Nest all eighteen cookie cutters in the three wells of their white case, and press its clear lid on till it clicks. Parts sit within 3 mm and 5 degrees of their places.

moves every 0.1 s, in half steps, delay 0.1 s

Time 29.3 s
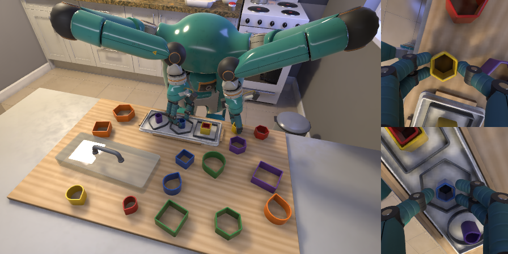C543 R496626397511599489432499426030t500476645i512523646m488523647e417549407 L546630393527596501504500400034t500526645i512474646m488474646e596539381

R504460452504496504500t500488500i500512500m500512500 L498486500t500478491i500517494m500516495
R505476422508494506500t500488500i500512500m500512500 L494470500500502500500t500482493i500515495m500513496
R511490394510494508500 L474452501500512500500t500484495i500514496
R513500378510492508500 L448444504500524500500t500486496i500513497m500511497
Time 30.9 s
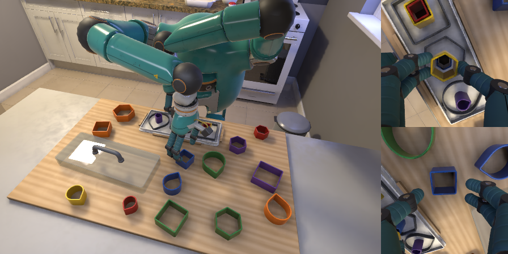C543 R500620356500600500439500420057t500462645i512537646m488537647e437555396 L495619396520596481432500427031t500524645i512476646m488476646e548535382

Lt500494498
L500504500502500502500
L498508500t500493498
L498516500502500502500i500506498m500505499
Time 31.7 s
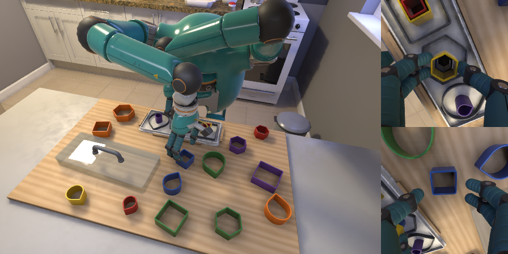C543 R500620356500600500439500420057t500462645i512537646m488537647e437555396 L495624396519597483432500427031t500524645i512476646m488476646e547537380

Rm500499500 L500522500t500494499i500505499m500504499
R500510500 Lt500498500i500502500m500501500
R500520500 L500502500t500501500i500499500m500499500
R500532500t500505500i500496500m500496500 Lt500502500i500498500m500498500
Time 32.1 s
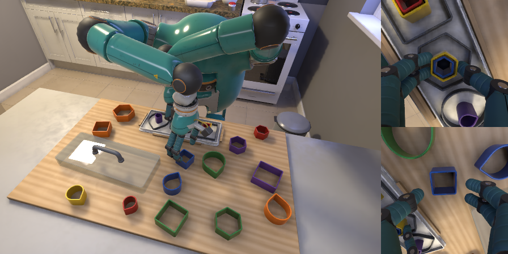C543 R500621356500600500439500420057t500462645i512537646m488537647e437555396 L494629396519597483432500427031t500525645i512476647m488476646e545540379

R500538498t500503500i500497500 L500500500t500503500i500497500m500496500
R500536498t500504500i500495500m500496500 L500486500t500504500i500496500m500495500
R500526500t500509499i500493499m500493499 L502470500t500505500i500496500
R500512500t500503500i500497500m500497500 L512454499502498502500i500497500
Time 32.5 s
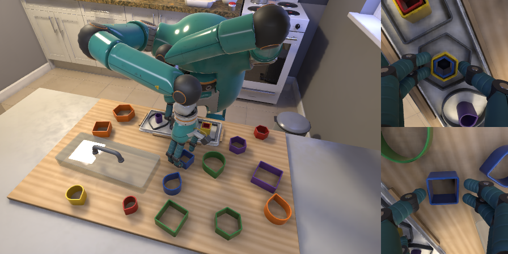C543 R500628355500600500439500420051t500465645i512534646m488533647e437559395 L495628396519597483432500427038t500528645i512473647m488472646e546539379

R500504500t500506499i500495499m500495499 L528448495504496504500t500504500i500496500m500497500
R500502500t500515496i500488498m500487497 L560458493508492508500t500508500i500492500m500492500
R500500500t500521493i500483496m500483495 L593476490513488513500e633490490
R502486502t500518495i500486497m500485497 L617490485515486519500
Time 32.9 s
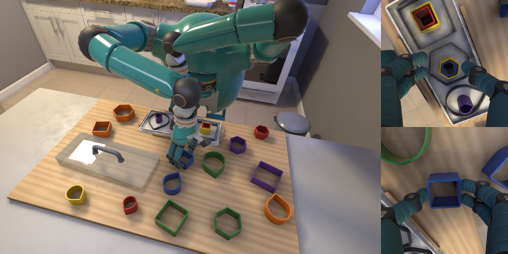C543 R500630356500600500440500420040t500471644i512529646m488529646e437560395 L501618395516598486434500425049t500534645i512467647m488468646e558535379

R506468506500498500500 L629498486517484521500
R515452525500492500500t500515497i500489498m500488498 L631500488517482521500
R522446545500484500500t500511497i500491498m500490498 L627500486515482521500
R535456570500476500500t500509498i500492499m500492498e503464512 L623500485513484521500e680558590
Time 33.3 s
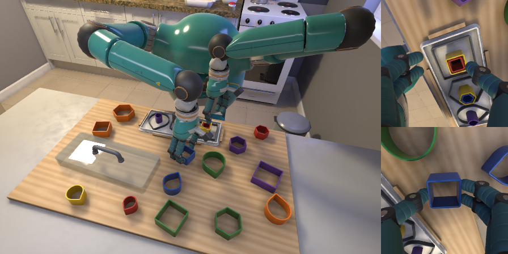C543 R502624358500600500442500419039t500472645i512528646m488528646e437557395 L528617392501600499443500418059t500538645i512463647m488463646e599541381

R548474590500470500500t500507499i500494499m500493499e512470509 L619500487513486521500e663562615
R554488602500466500500t500506499i500495499m500494499e520476505 L617500489513486521500
R555498605502464500500t500505499i500496499m500495499 L613504489511484519500
R546502588502468500500t500504499i500497499m500496499 L595508488509486516500
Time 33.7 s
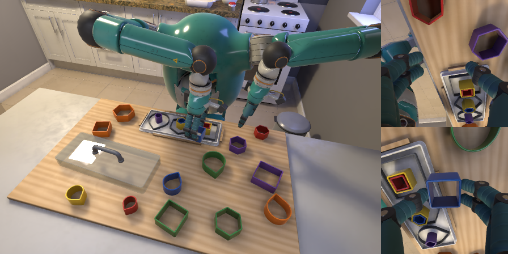C543 R511618376500600499460499408041t500471645i512529646m488528647e439550397 L554617390484598508453500412059t500539645i512463647m488463646e635555405

R531508561500478500500m500497499 L564514493506492510500
R517508533500488500500i500498500 L534514495502496504500
R505506512t500506499i500497500m500496500
Rt500507498i500495499m500495499
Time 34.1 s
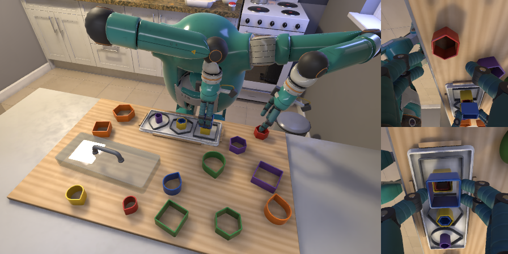C543 R518619391499600499477499403041t500470645i512529646m488529646e444549397 L569619388475596511459500409059t500539645i512463647m488463646e645563424

Rm500494499
L500500500500500500500
Rt500506499
hold
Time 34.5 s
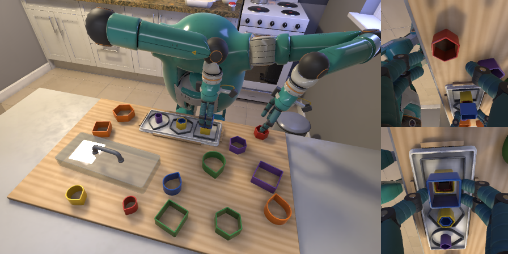C543 R518619391500600500477500403041t500471645i512529646m488529647e444549397 L569619388475596511459500409059t500539645i512463647m488463646e645563424

R500502500
R500504502
R502512502 L500504498t500499500i500501500m500501500
R502520500t500506499i500496500m500495499 L502514498
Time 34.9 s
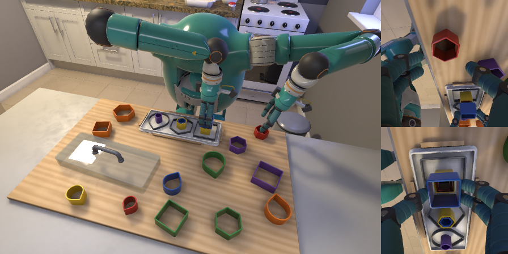C543 R518620391500600500477500403041t500470645i512529646m488529647e444550397 L569620388475596511459500409059t500539645i512463647m488463646e645563424

R500528500 L502528500t500497500i500502500m500502500
R500532500t500505499 L502538500t500490499i500508499m500508500
R500530500i500496499m500496499 L500538500t500495500i500505500m500505500
R500524500t500504499i500497499 L500530500t500495499i500505499m500505499
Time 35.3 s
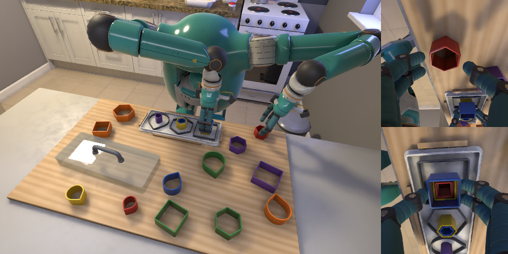C543 R518626391500600500477500403041t500470645i512529647m488529647e445553395 L569626388475596511460500409048t500533645i512467646m488467646e645564424

R500516500t500502500i500499500m500498500 L500518500t500486497i500511498m500511498
R500508500t500501500i500500501m500499500 L500508500t500497500i500502500m500502500
Rt500499500i500502500m500502500 Lt500489498i500509499m500509499
Rt500497500i500503500m500503500 Lt500481494i500516496m500515496
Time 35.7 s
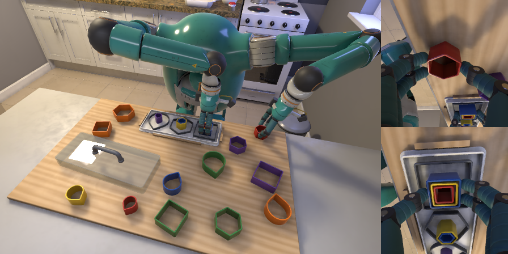C543 R518629391500600500477500403043t500469645i512530647m488530647e445555395 L569629388475596511459500409041t500529645i512471646m488471646e645563423

Rt500496500i500504500m500504500 Li500515496
Rt500495500i500505500m500505500 Lt500483495i500514497m500514497
Lt500486497i500511498m500511498
Lt500488497i500510498m500509498
L500502500t500490498i500509499m500509499
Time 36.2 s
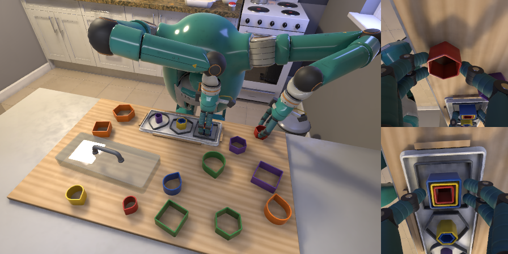C543 R518629391500600500477500403053t500464645i512535647m488535647e445555395 L569629388475596511459500409040t500528645i512471646m488471646e645563423

Lt500491498i500508499m500507499
Lt500492498
Lt500493499i500506499m500506499
R500492500e504488504 L500496500t500494499
R500478500 L498484500m500505499
R496460494500498500500 L486466501500502500500i500505499
R489448485502494502500 L468448503500506500500t500494499m500504500
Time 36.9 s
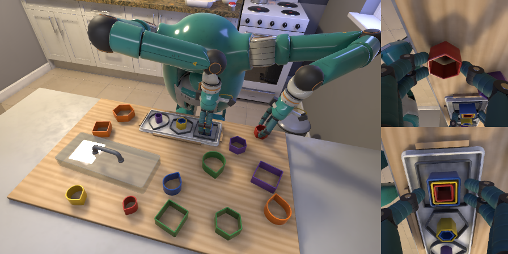C543 R518627391500600500477500403054t500464645i512535647m488535647e445552395 L569628388475596511459500409041t500529645i512471646m488471646e645563423

R472452463502486502500t500503499i500497499m500497499 L442444505500508500500
R451470434500474502500t500514497i500489498m500489498 L412456508500512500500t500495499i500504500
R434488413500464504500t500505499i500496499m500496499 L389474509502514500500m500504499e429448395
R424498397500458504500t500516497i500487498m500488498 L377488511502516500500t500496499i500503499m500503499
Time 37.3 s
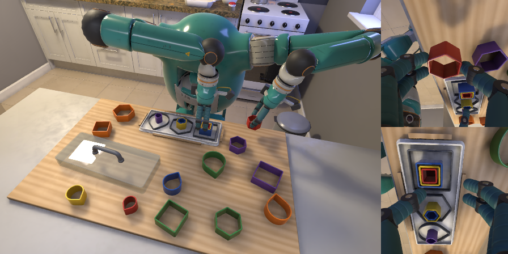C543 R513617383498600500488500401046t500468644i512532646m488532646e440551397 L557617389476596512454499411041t500529645i512471647m488471647e640558412

R419502390500454504500t500495502i500503501m500503501e468522501 L375496513500516500500t500497499m500502499
R417502390500454504500 L373502512500516502500t500498500i500502500
R419500390498454506500 L371500512500518502500t500496500i500503500
R421502390498452504500 L371500512500518502500t500493498i500505499m500505499e365472430
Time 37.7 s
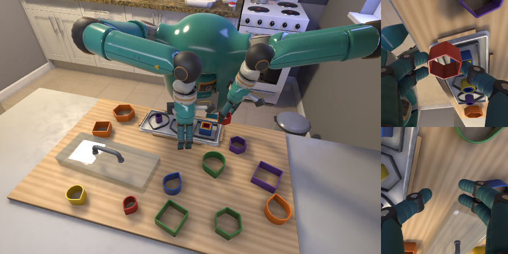C543 R496617360496600500520500402040t500471645i512529646m488529646e433556397 L530616392478596516443500418042t500530645i512471646m488471646e616547388

R421502388498452504500 L379502511500516502500t500492498e370478448
R419504390496454504500 L391506509500514502500t500494499e384490463
R424506397496456504500 L414510506500510502500t500495499i500504499m500504500e407498476
R432508403496458504500 L444512504500506502500t500496499e439506485
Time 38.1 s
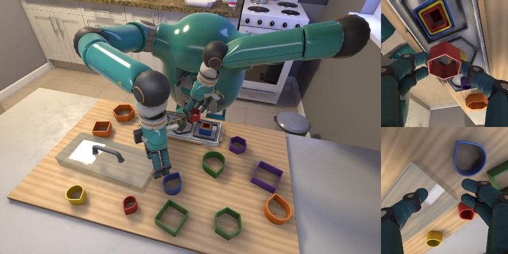C543 R478617335494600497553500415046t500468646i512531647m488531646e434562395 L504616394480596519433501425041t500529645i512471647m488471646e588543376

R447512422496466502500 L470510501498504502500m500503500
R466520450496476502500 L490506502t500496499i500503499
R483518473 L498502502500500502500t500497499
R494508490498496502500 L500500500i500502500
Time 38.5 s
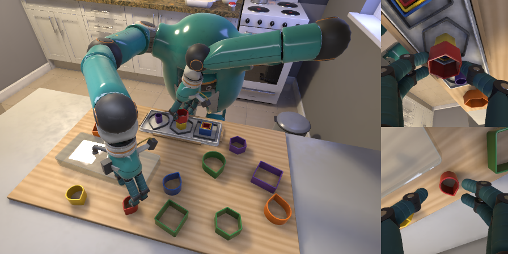C543 R466619318493600494572500430046t500468646i512531647m488531646e442567392 L495618395480596519431500428041t500530645i512471646m488471647e579543374

Lt500496499i500503500
Lt500494499i500504500m500504499
Lt500493499i500505499m500505499
hold
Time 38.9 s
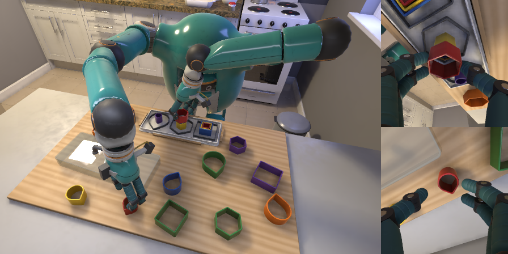C543 R465620317493599493573500432046t500468646i512531647m488531646e443568391 L495618395480596519431500428042t500530645i512471647m488471647e579544374

R502500498i500499500 Lt500495499i500504499m500504499
R502504496500498500500 L500504498t500496499i500503499m500503499
R504508496t500501500 L500508498500498500500t500497499m500502499
R504518496t500505499i500497500m500497500 L500514498i500502500m500502500
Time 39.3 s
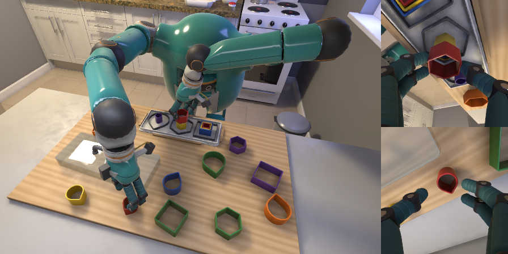C543 R466620317493599492573500432046t500468646i512531647m488531646e444568391 L495618395480596519431500428041t500529645i512471647m488471647e579544374

R504524496t500502500i500498500 L502522500t500496499i500503500m500503500
R502530498t500507498i500495499m500495499 L500530500t500493498i500505499m500505499
R500532498t500503500i500497500m500497500 L500532500i500506499m500506499
R500526500t500505499i500495499m500496499 L500528500t500494499m500505499
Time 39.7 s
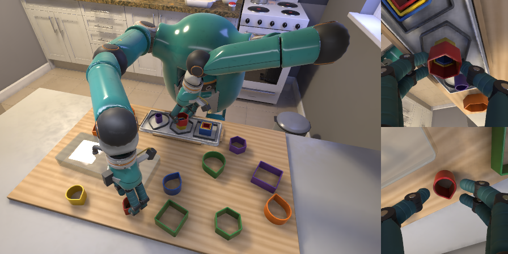C543 R466625316493599493574500432039t500472645i512528646m488528646e445571391 L495623395480596519431500427041t500529645i512471647m488471647e578546373

R500518500t500513497i500489498m500489498 L500520500t500496499i500504499m500504499
R500508500t500502501i500497501m500497501 L500510500t500499500i500501500m500501500
Rt500502500i500497500m500499500 Lt500501500i500499500m500499500
R500504500t500515495i500488496m500490497 Lt500502500i500497500m500497500
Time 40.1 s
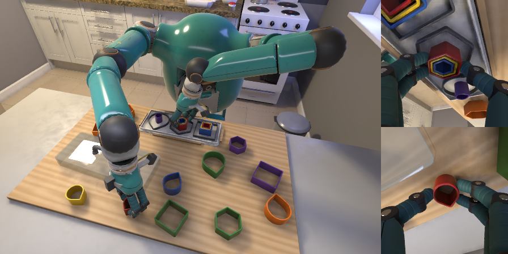C543 R466629316493599492574500432029t500477644i512524646m488523646e444573391 L495627395479596519432500427042t500530645i512471647m488471647e577548372

Rt500525489i500480493m500482494 Lt500503500i500496500m500496500
Rt500520491i500484494m500486495 Lt500504500i500495500m500495500
Rt500519493i500484495m500486496 Lt500504500
Rt500517494i500485496m500488497 Lt500503500
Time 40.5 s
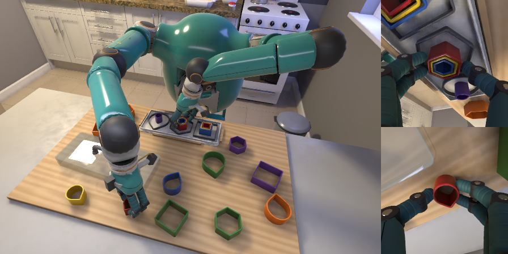C543 R466629316493599492574500432026t500479644i512523646m488522645e444573390 L495628395480596519432500427049t500533645i512467647m488467647e577548371

Rt500515495i500486496m500489497 Lt500502500
Rt500515495i500487496
Rt500514496i500488497m500491498 Lt500501500
Rt500513496i500489497
R500500500t500512496m500492498 L500498500
R500490500t500511496i500490497m500493498 L500488500
R500474504t500510497i500491498 L502474498
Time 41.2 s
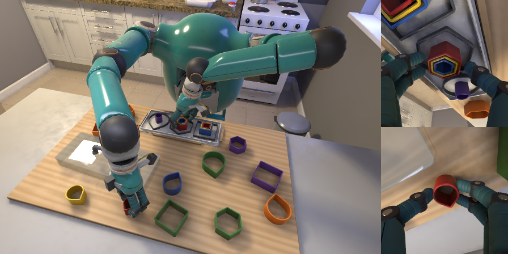C543 R466629316493599493574500432027t500478645i512523646m488522646e444573391 L495627395480596519432500427054t500536645i512465647m488465647e577548372

R501454520500498500500t500509497i500492498m500494498e471464513 L510460494
R504444542500496500500 L520454491498498498500t500504500i500496500m500496500
R507452564500496500500t500508498i500492498m500495499 L541466482496496494500t500507500i500493500m500493500
R508466582500494500500 L557480472494496492500e549482520
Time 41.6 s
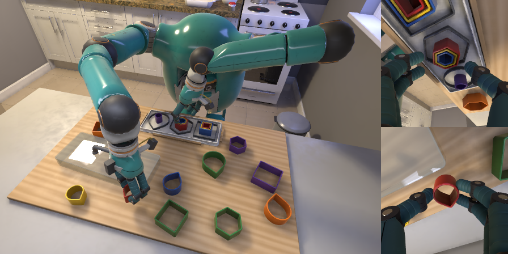C543 R467620322493599492575500434027t500478645i512523646m488523646e438567393 L499619393480596517432500426058t500538645i512463647m488463647e581545374

R508480596500494500500 L576490463490494490500
R511490611500492500500i500493499 L594496456489492487500
R513498621500492500500t500507498i500494499m500496499e430478543 L606500453489490485500
R513500625502492500500t500506498e440476543 L608500449489490483500
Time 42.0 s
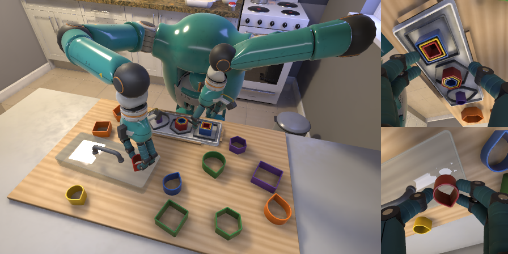C543 R469616345493599491578500438028t500478645i512523647m488523646e420561400 L517617384487599510436499423067t500543645i512458647m488458647e595542379

R511500625502492498500t500505498i500495498m500497499e448480542 L604502451489492483500
R513500625502492498500t500504499i500495499e452486540 L594506456491492486500
R512500627502492500500m500498500e462484536 L574510465492494490500
R514498627502492500500t500506498i500494498m500496499e473480533 L549512476494496492500
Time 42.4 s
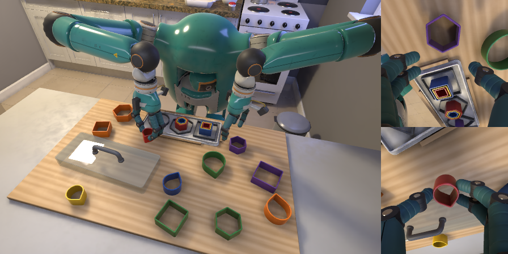C543 R471617372494599490582499443028t500477645i512523646m488523646e408556410 L539618374497600502442500419068t500543645i512458647m488458647e611545386

R513502621502492500500t500507498 L527512487
R511504609502492500500 L508506494
R508508584t500507498i500494499 L502502498
R508512554502496498500
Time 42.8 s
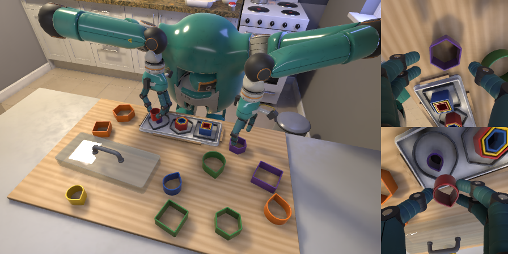C543 R473617397494599490585500447028t500477645i512523646m488523646e403553416 L544620372500600500443500418068t500543645i512458647m488458647e616547388

R505512530
hold
hold
hold
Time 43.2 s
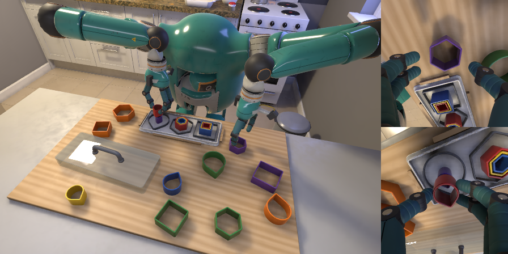C543 R474619403495599491586500449028t500477645i512523647m488523646e402553417 L544620372500600500443500418068t500543645i512458647m488458647e616547388

R500504502506498498500t500506498 L500510500t500499500i500501500m500501500
R500510504508494496500m500497500 L498522500i500501500
R500516502 L498532500t500494500i500505500m500505500
R500522500t500505499 L500538498t500497500i500503500m500503500
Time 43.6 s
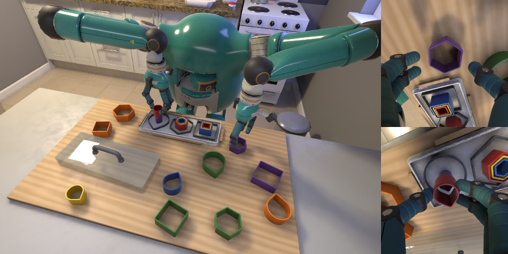C543 R474620404497600495587500451028t500478645i512523647m488523646e402554417 L544623372500600500442500418066t500542645i512459647m488459647e615548387

R500532502i500495499 L502534500t500498500
R500536500m500497499e502512492 L500524500t500488499i500509499m500509499
R500530500t500504499i500496499m500498499 L500514500t500497500i500503500m500503500
R500522500t500503499i500497499m500499499 Lt500497500i500503500m500503500
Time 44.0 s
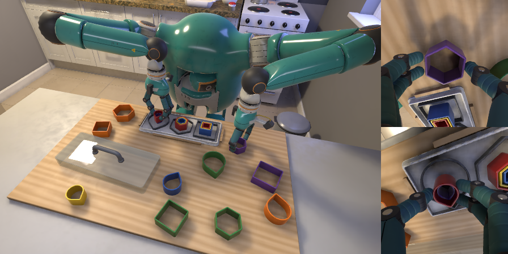C543 R474627404497600495587500451028t500477645i512523647m488523647e402557415 L544629372500600500442500418052t500534645i512465646m488465646e615550385

R500512500t500501500i500499500m500499500 L500502500t500489498i500509499m500509499
Rt500499500i500501500m500501500 Lt500485497i500512498m500512498
Rt500498500i500502500m500502500
Rt500497500i500504500m500504500 Lt500491498i500507499m500507499
Rt500496500i500505500m500505500 Lt500494499i500505499m500505499
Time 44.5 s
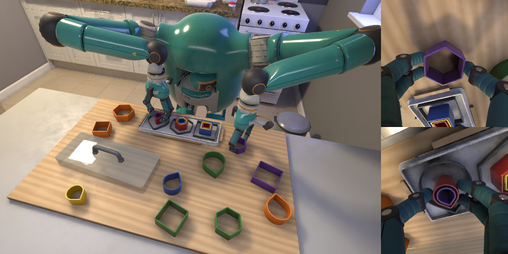C543 R474629404497600495587500451032t500475645i512525647m488525646e402558414 L544630372500600500442500418049t500533645i512467646m488466646e614550385

Rt500495500 Lt500497500i500503500m500503500
Lt500498500i500502500m500502500
Lt500499500i500502500m500502500
Rt500499500
L500498500
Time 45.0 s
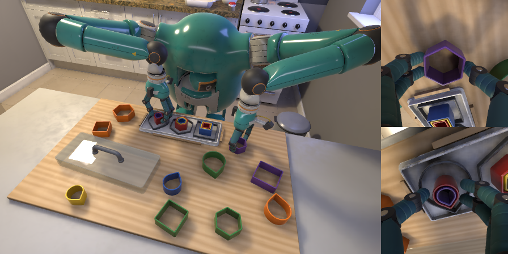C543 R474629404497600495587500451042t500470645i512530647m488529646e402559414 L544630372500600500442500418051t500534645i512466647m488466647e614550385

L498486500t500496499i500503499
R500498500 L494468504498502500500m500503499
R500486500 L473450513t500493499i500505499m500505499
R498470500 L449442526500504500500t500494499e458462492
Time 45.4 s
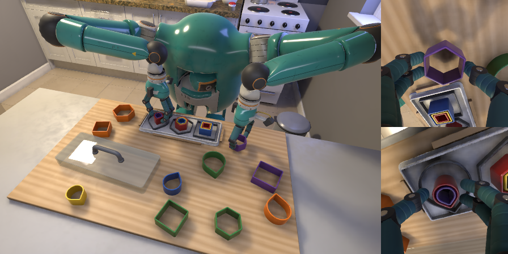C543 R474629404497600495587500451042t500470645i512530647m488529646e402558414 L543625372500600499442499419051t500534645i512466646m488466646e615549386

R494450492 L416454540500508500500e423454479
R487438479500502500500t500496500i500504500m500504500 L392472551500510500500e395458467
R472438455500504500500t500491500i500508500m500509500 L379488559500510500500t500495499e375466467
R459448430500506500500 L377496559500510500500m500504500e367472474
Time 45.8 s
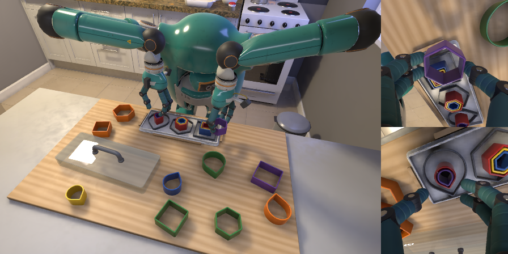C543 R472617400497600494587500450046t500468645i512531647m488531646e401554418 L523616382500600499437499422050t500533645i512466646m488466646e599540382

R446470410500508502500 L383502557500510502500i500504500e373482484
R439488395500510502500 L396504551500508502500e386488493
R435500389500510502500 L424510537500506502500e416496498
R435502385498510502500 L453514522500504502500t500496500
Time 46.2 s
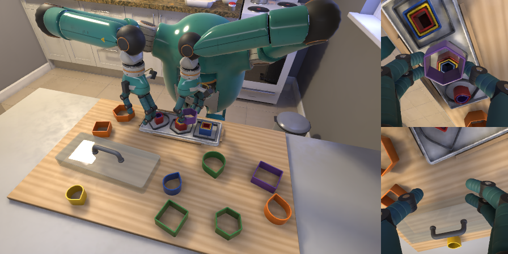C543 R460612380496600495583500445059t500461645i512537647m488538646e398554421 L499617393500600499432499427050t500533645i512466647m488466647e571536378

R437504385496510502500 L480510509
R437502387496510502500e519514473 Li500503500m500503500
R437502387498510502500e527512467 L500500500t500497500
R437502387498510502500e538510460 Li500502500m500502500
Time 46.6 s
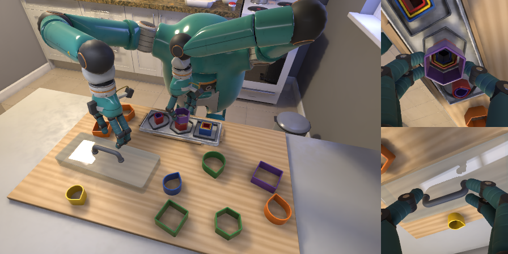C543 R446612355495600494579500438059t500461645i512537647m488538646e400558416 L495618395499600499431499427051t500534646i512466647m488466647e564536378

R437506389498510502500 Lt500498499
R439510391496510502500 Lt500498499i500501499m500501499
R450524408496508502500 Li500501500m500501500
R461536428498506502500 Li500502500m500502500
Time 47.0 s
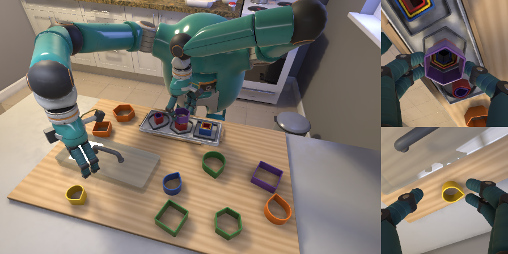C543 R433613331494600494574500433059t500461645i512537647m488538646e410562406 L495618395499600499431499427051t500534645i512466647m488466647e564536378

R476538455 Lt500494499i500504499m500504499
R489534477498502504500 Lt500491499i500507499m500507499
R498520492 Lt500492499i500506499m500506499
Lt500493499
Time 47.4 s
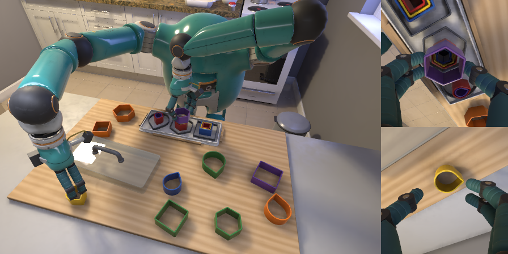C543 R428619323493600493572500431059t500461645i512537647m488538646e418567400 L495618395499600499431499427050t500533645i512466646m488466646e564536378

Lt500495499i500504500m500504500
Lt500497499i500503500m500503500
R500502498t500501500i500499500m500499500 Lt500498500i500502500m500502500
R502510496 L500504498502500500500
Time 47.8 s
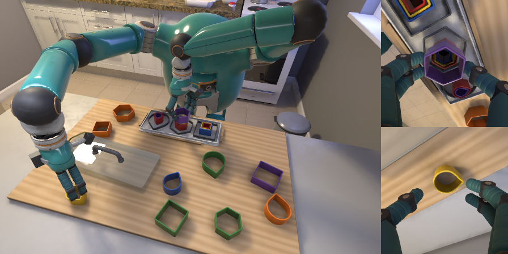C543 R429620322493599493572500431059t500461645i512537647m488538646e418568400 L495618395499600499431499427051t500534645i512466647m488466647e564536378

R504520494m500500501 L498508498
R502532494500498500500t500506499i500495499m500496500 L498516498502500500500t500496499
R502536496t500503500i500496500m500497500 L500522500
R500534500t500501500i500499500m500499500 L500530502t500497499
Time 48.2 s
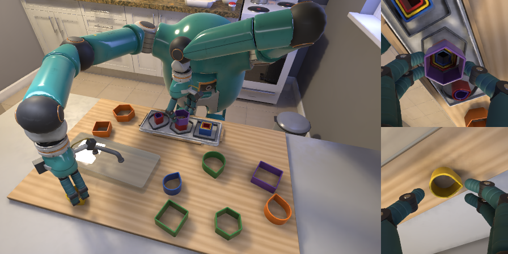C543 R429625321493599493573500432053t500464645i512534646m488536647e419570399 L495621395499600500431500427051t500534646i512466647m488466647e564537377

R500524500t500510499i500493499m500492499 L500534502
R500512500t500503500i500497500m500497500 L500530500
Rt500503500i500496500m500495500 L500522498
Rt500511498i500491499m500491499 Lt500499500i500501500m500501500
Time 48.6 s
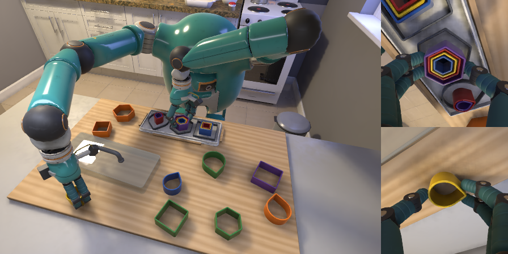C543 R429629321493599492573500432044t500469645i512530646m488531646e418573399 L495627395499600500431500427051t500534645i512466647m488466647e562540375

R500502500t500523493i500483496m500482496 L500504500t500501500i500499500m500499500
Rt500524492i500482495m500482495 Lt500502500i500497500m500497500
Rt500520494i500484496m500484496 Lt500503500i500496500m500496500
Rt500513497i500489498m500489498 Lt500505500i500495500m500495500
Rt500510498i500492499m500492499 Lt500505500
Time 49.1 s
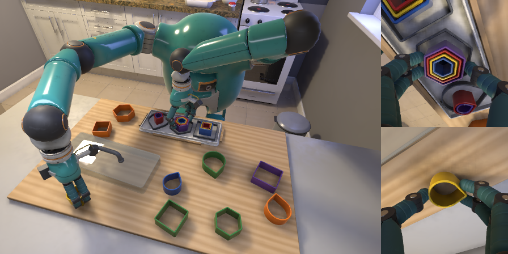C543 R429629321493599492573500432039t500472645i512528646m488528646e418573399 L495628395499600500431500427055t500536645i512464647m488464647e561541375

Rt500507499i500494499m500495499
R500500500t500506499i500495499m500496499
R500488502t500504499i500496499m500497499e500486502
R502472504500502500500t500503499i500497499m500498499 L500496500
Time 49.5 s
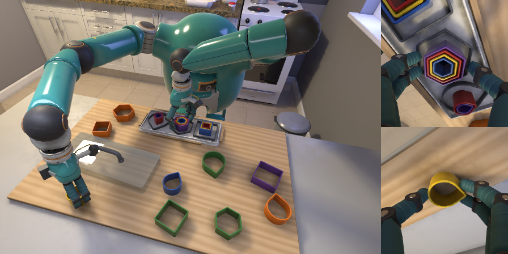C543 R429629321493599492573500432040t500471645i512528646m488529647e418573399 L495628395499600500431500427063t500541645i512460647m488460647e561541375

R511448519500508500500i500498500m500498500 L500486500
R522432537500514500500t500503500m500499500 L500474500
R535424564500524500500t500504500m500498500 L504458492
R550430586500532500500i500496499e456448544 L507450480500498500500t500504500i500496500m500496500e516490507
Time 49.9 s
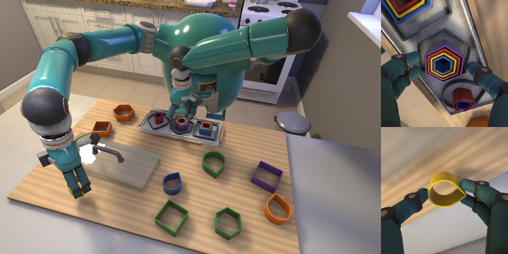C543 R432619326492599493569500428042t500470645i512529647m488530647e415566402 L495625395499600500431500427063t500541645i512460647m488460647e562540375

R558452601500538500500t500503499i500497499e458454546 L516460455500496500500t500507500i500493500m500493500e536488506
R561474607502540500500e462466544 L527476429500496500500t500506500
R563490609502542500500t500502499i500498500m500498500e470478535 L536490403500494500500
R565494609502542500500m500499500e479478529 L539498388500492500500
